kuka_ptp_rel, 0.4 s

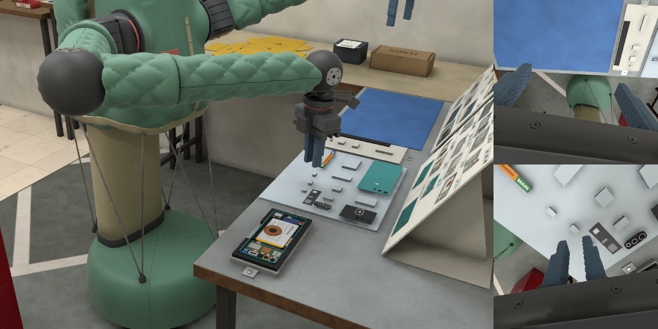R joints 102 45 -99 111 -83 86 -3, 722 -164 73, 0 0 -100, 93 -37 0, 19. L joints 119 56 -95 106 -69 104 -128, 694 316 317, 0 0 -100, 0 -100 0, 110. Torso joints 489. Camera 1212 -1103 600, -52 72 -46, 80 60 3

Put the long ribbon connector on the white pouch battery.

R: PTP_REL {A1 -1.31, A2 -7.96, A3 0.70, A4 0.14, A5 -0.44, A6 -1.14, A7 -13.98}
L: PTP_REL {A1 0.00, A2 0.01, A3 0.00, A4 0.06, A5 -0.01, A6 -0.01, A7 0.05}
